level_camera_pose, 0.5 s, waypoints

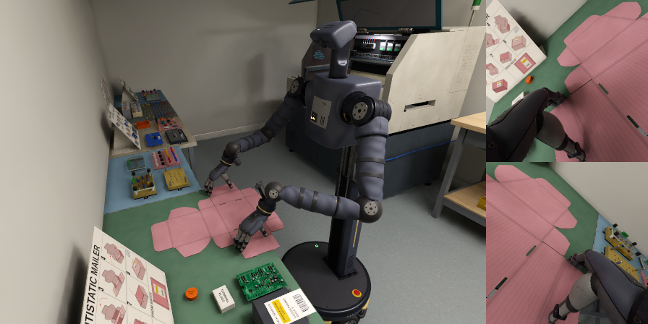R -150 735 1149, 7 100 2, -92 8 -38, 96, tips 15 -12 123, 21 106 124, 4 106 125, -13 107 122, -28 104 102. L -1 734 786, 7 100 3, 92 -8 38, 96, tips 15 12 123, 21 -106 124, 4 -107 125, -13 -107 122, -28 -104 102. Base. Camera 1613, -2 45 89, 100 5 0
R462684537507600502408508462096t500500500i500500500m500500500r500500500l500500500 L500684447507600503592492538096t500500500i500500500m500500500r500500500l500500500 B500500500

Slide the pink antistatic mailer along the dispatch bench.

R463683537508600503408509462096m500496501 L500683447508600503592492537096m500504501
